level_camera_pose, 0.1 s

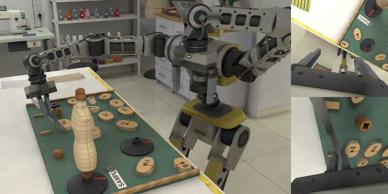R -391 547 1180, 24 93 -28, 75 0 66, 11. L 130 326 836, 0 100 0, -67 0 74, 110. Base. Camera 613, 0 38 93, 100 0 0
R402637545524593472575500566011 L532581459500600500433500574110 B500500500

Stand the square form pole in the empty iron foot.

R406633543523595481564500577000
